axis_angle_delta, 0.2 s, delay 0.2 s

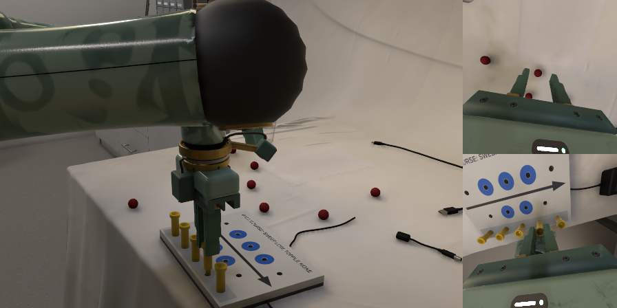R 451 -94 813, 1 0 -100, 14 -99 0, 17. L 687 322 801, 26 4 -96, 13 -99 0, 42. Base. Camera 281 -691 1168, 31 89 -34, 95 -32 0

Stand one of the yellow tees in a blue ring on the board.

right position: 3.7 2.5 2.1; gripper: 1.1
left position: 0.0 0.0 0.0
base: 0.0 0.0 0.0
